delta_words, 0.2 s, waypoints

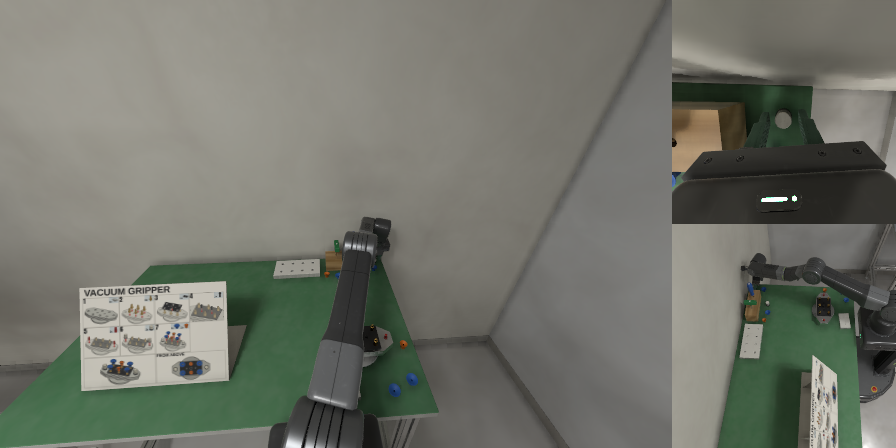R 199 723 930, -5 97 25, 98 0 18, 40. Base. Camera 1601, 0 49 87, 100 0 0

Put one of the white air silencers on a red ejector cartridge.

R down 2 tipaway 0 B500500500
